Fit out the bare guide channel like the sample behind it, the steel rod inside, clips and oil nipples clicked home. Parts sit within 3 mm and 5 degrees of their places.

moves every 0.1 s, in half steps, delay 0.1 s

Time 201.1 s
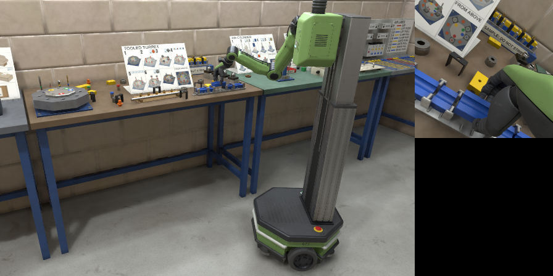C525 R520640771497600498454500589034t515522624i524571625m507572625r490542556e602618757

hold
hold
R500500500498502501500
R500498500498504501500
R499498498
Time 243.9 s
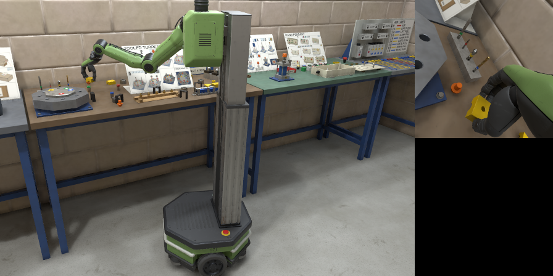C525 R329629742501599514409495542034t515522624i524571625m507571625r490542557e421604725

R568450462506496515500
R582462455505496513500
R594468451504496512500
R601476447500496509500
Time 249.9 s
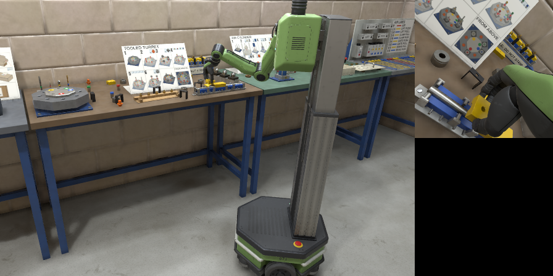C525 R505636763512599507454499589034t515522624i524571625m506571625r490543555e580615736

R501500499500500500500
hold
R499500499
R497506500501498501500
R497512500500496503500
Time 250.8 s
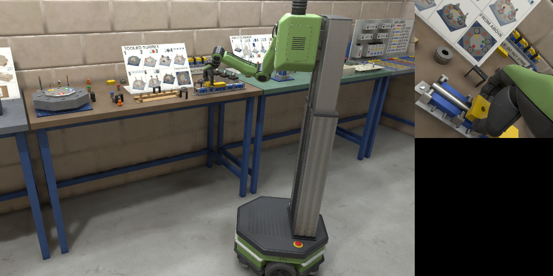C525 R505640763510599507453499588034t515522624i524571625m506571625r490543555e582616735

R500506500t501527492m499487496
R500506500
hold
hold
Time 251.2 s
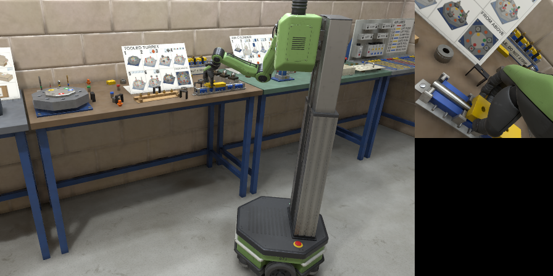C525 R505641763510599507453499588034t515522624i524571625m506571625r490543555e583616735

hold
R500504500499500499500
R500510500t501521495i499489497m500490497
R499508499499500499500t500507499i500496499m500496499
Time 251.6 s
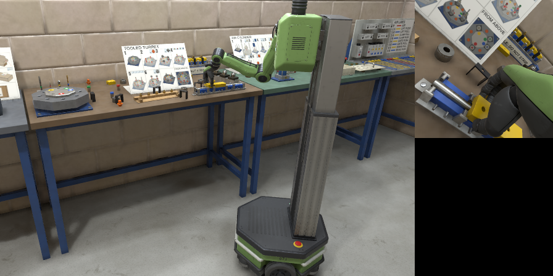C525 R505642763511599506453500588034t515522624i524571625m506571625r490543555e582616735

Rt500499500i500501500m500501500
Rt500498500i500502500m500502500
Rt500497500i500503500m500503500
Rt500496500i500504500m500504500
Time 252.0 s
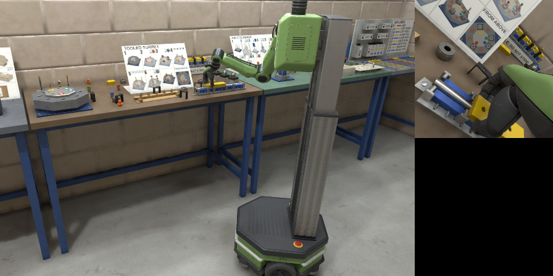C525 R505643763511599506453500588039t514519624i524573625m506573625r490543555e582616734

R500500500i500504500r500498504
Rt501499500i500503500r500497506
R500496500t501497500i500504500m500504500r500498508
R500482500501502499500t500495500i500505500m500506500
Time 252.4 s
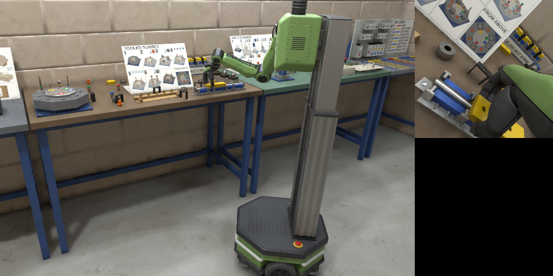C525 R505643763511599506453500588046t515516624i524577625m506577626r490541560e582616734

R500466500r500500504
R500460500m500502500
R500464500503500500500t500499500
R500478500r500500501
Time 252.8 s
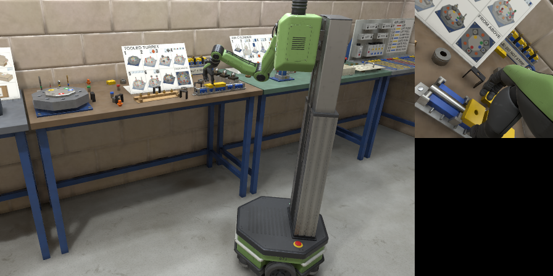C525 R505636763512599507454499589056t515512624i524582625m506582626r490540565e580615736

hold
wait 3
R500498500
R500490500e497490500
R500476500e499476499
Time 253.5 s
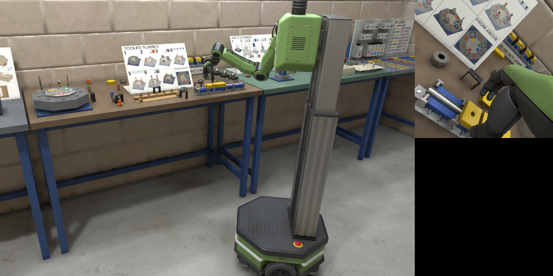C525 R505634763512599508453499588056t515511624i524582625m506582626r490540566e579614736

R501460499e497462500
R501450499e496456501
R500446500e494454503
R500450500e496454501
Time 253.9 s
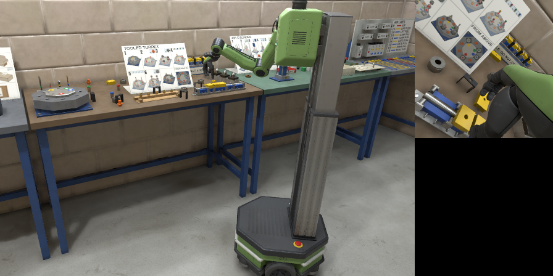C525 R505626763512599508454499589056t515511624i524582625m506582626r490540566e579607736

R500454500e497456500
R500458500e500458500
R500462500e500458500
R500470500e504460499
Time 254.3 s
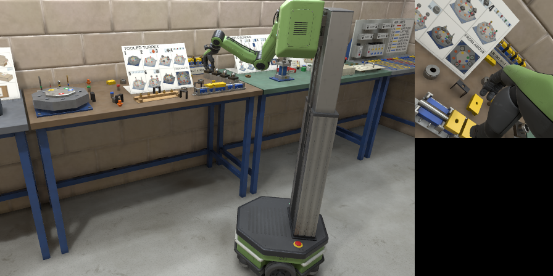C525 R504616763512599508454499589056t515511624i524582625m506582626r490540566e579597736

R503484500e503476497
hold
R500502500
R497500500500500500500
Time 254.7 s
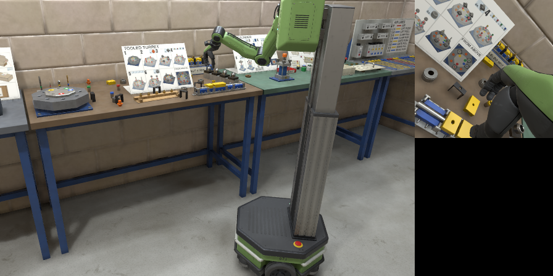C525 R505612763512599508453499589056t515511624i524582625m506582626r490540566e580592736

R499498499
hold
B500500507
B500500517
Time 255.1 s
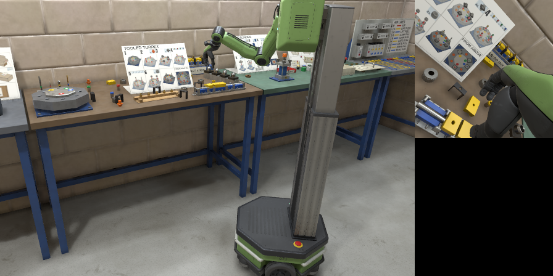C525 R505612763512599508453499588056t515511624i524582625m506582626r490540566e579592736

B500500523
B500500516
B503500506
B508500501
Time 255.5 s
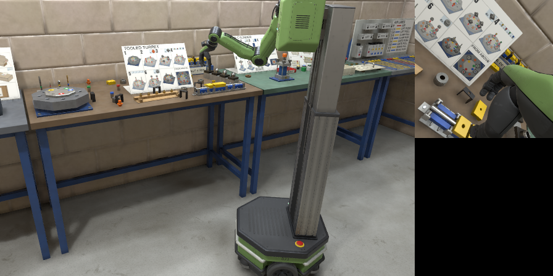C525 R498612757512599508449499586056t515511624i524582625m506582626r490540566e575592734

B515500501
R496502501 B523500503
B531500505
B537500506
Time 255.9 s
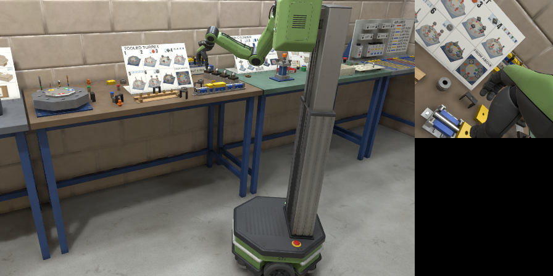C525 R493612758511599508449499586056t515511624i524582625m506582626r490540566e568592735

B543500507
B549500508
B555501510
B559501510
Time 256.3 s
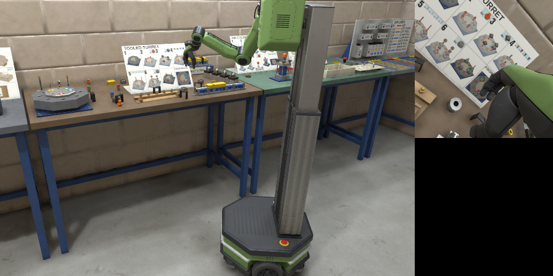C525 R469612757511599509447499585056t515511624i524582625m506582626r490540566e541592736

B563501509
B567500509
B570501511
B571501512
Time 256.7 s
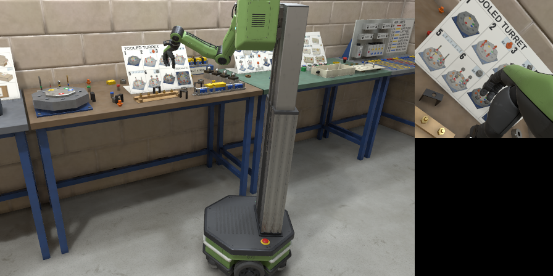C525 R441612755511599509444499583056t515511624i524582625m506582626r490540566e519592736

B572501511
B573501510
B572501511
B570501511
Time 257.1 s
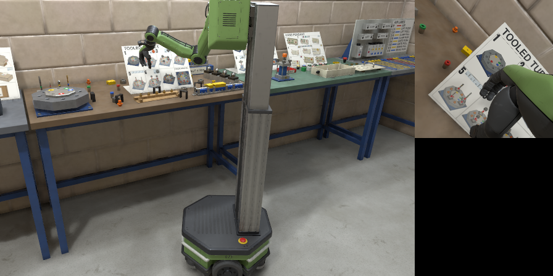C525 R406612751511599509441499581056t515511624i524582625m506582626r490540566e484592735

B568501510
B566501510
B562501509
B557500509
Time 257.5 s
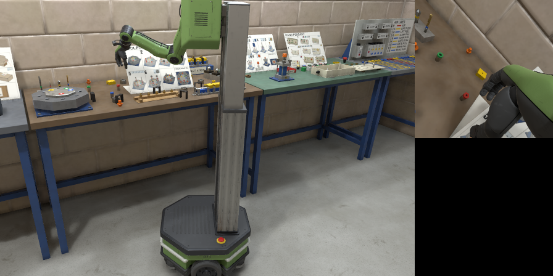C525 R373612746511599510439499579056t515511624i524582625m506582626r490540566e451592733

B552500508
B547500508
B542500507
B535500506
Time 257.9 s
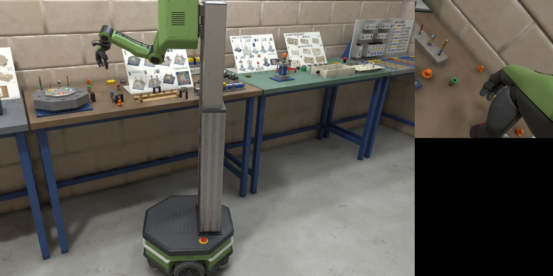C525 R347612742510599510437499578056t515511624i524582625m506582626r490540566e426592731

B528500505
B521500504
B514500502
B506500501
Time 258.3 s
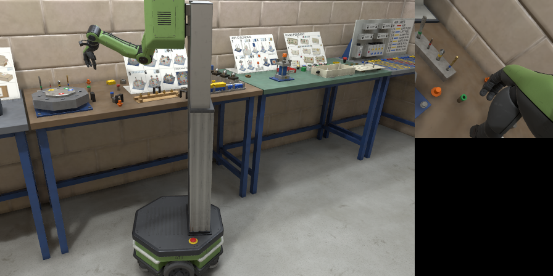C525 R333612740510599510436499577056t515511624i524582625m506582626r490540566e412592729

hold
hold
R499496522504500500500t500499500i500501500m500501500
R495496545511500498500
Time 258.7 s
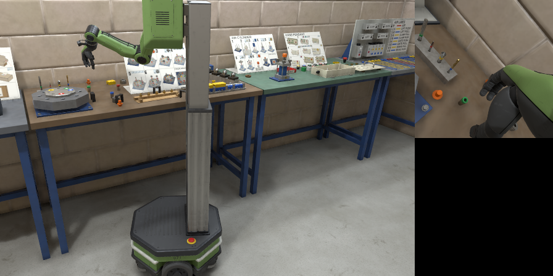C525 R331612739510599510436499577056t515511624i524582625m506582626r490540566e410592729

R492498574515500498500
R494504596517502497500
R499508609517504494500
R501510612516506492500
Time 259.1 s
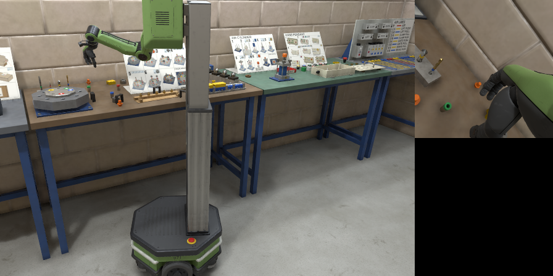C525 R330612754512597520436493577057t515511624i524583625m506583626r490540566e411588735

R502514614514508492500
R507520613510510494500
R511526613507510493500
R516532610503512493500
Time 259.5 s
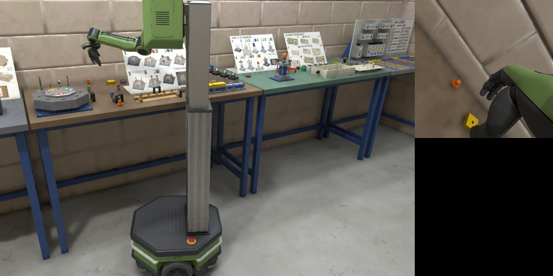C525 R331615779520594528440489579057t515511624i524583625m506583626r490540566e410581742

R524542603499516494500
R531556591496516493500
R534570566494512494500
R535578537492508495500
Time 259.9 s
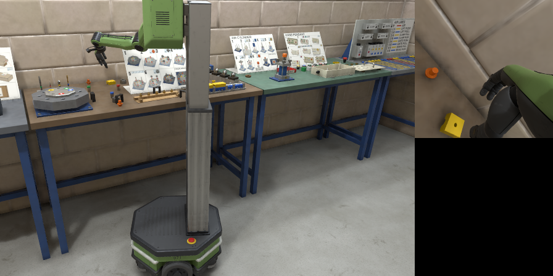C525 R336625801528593524448493585057t515511624i524583625m506583626r490540566e405577743

R531568512492504495500
R518548496495500496500
R510524494
hold
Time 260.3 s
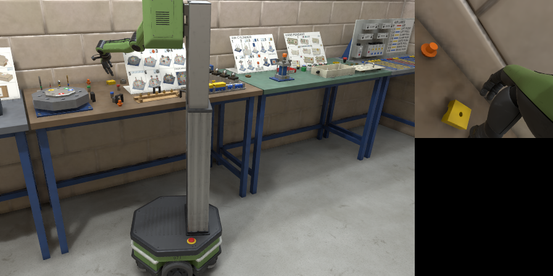C525 R342639805532593518451500587057t515511624i524583625m506583626r490540566e403578741

hold
R499500498
hold
hold
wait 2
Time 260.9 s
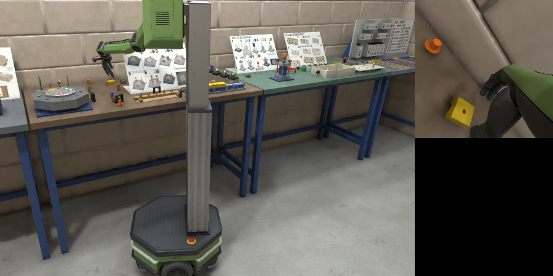C525 R342640805532593518451500587057t515511624i524583625m506583626r490540566e403578741

hold
R495516496498502504500
R494532494495502508500
R497540495495502508500
R499538498497500507500
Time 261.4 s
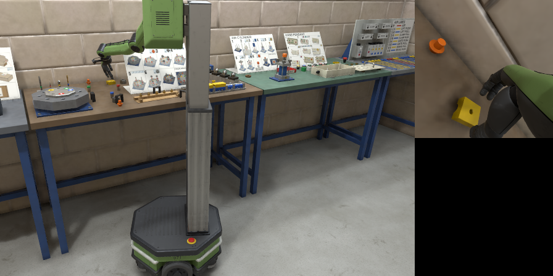C525 R341644804529594516452500588057t515511624i524583625m506583626r490540566e402578740

R502532499497500507500
R502526499496500505500t500505500i500496500m500496500
R500514500i500495500m500495500
Rt500505500i500495500m500495500
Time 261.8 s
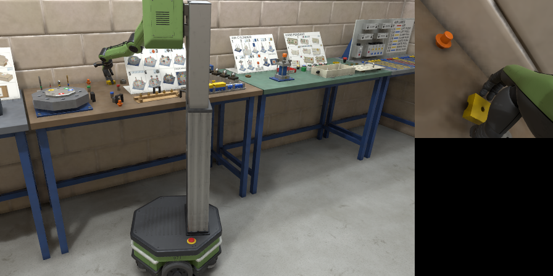C525 R341651804526596513452501588053t515513624i524581625m506581626r490540566e400578738

Rt500504500i500495500m500495500
Rt500504500i500495500m500495500
Rt500504500i500495500m500495500
Rt500504500i500495500m500494500
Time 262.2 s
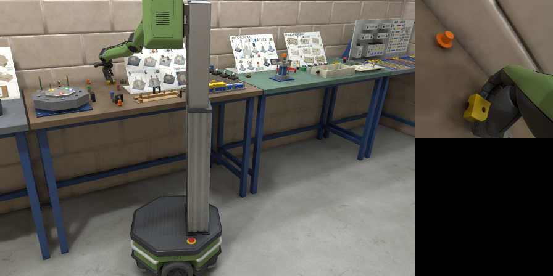C525 R341651804526596513452501588041t515518624i524574625m506575626r490540566e399578738

Rt500499500i500495500m500499500
Ri500495500
Rt500501500i499500500m500498499
Rt501514498i499496499m500493498r500500499
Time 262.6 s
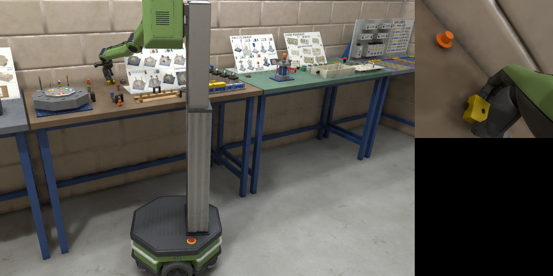C525 R341651804526596513452501588039t515517624i524569626m506573626r490540566e399578738

Rt502525495i499491498m500488497r500500497
R499498498t503530491i499487496m500486495
R499486498502502499500t502528492i499486496m500486495r500500497
R499472498503502498500t502529492i498485496m499484495r500500497
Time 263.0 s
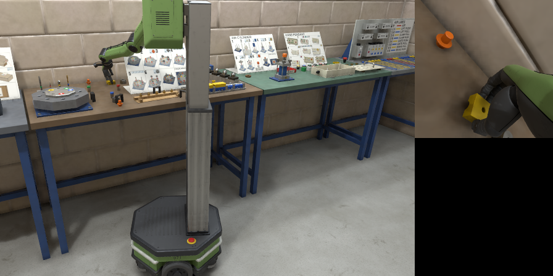C525 R341651804526596513452501588035t516521624i524569625m507571625r490541563e399578738

R499456498505502497500
R499446498507502496500r500500497
R499436498507504496500
R497432492507502496500r500501497
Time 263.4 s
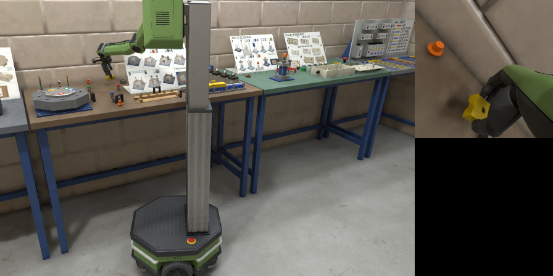C525 R341641804529594517454498589035t516520624i523569625m506571626r490541560e403579740

R495446470510490496500
R494464445513476499500
R498478421512466500500t501529491r500501498
R502486405510462501500
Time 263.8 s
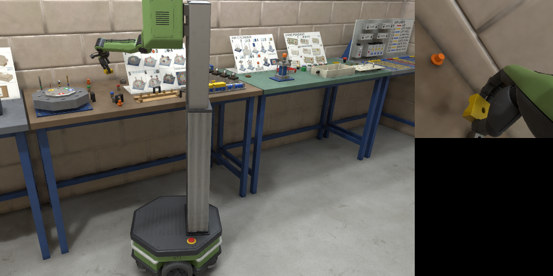C525 R340630796527592528444491583035t516520624i523569625m506571626r490542557e411580743

R510490390507462503500
R514492383502462503500
R519494380498462504500
R522498380493466504500
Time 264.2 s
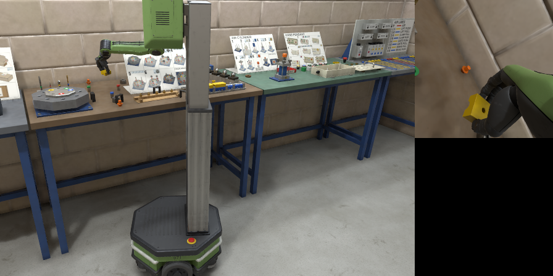C525 R343627770514591539421486560034t515521624i523569625m506571626r490542556e430583746

R527500380490470506500
R529502383487474506500
R532506388484480505500
R531512398482486504500
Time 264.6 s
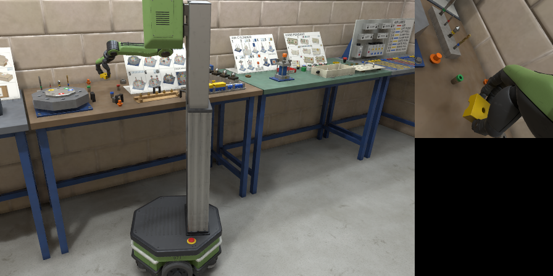C525 R349627749504594534412487546034t515521624i523569625m506571626r490542556e438585745

R524518421482492502500
R516520450487498501500
R507514474493500500500
hold
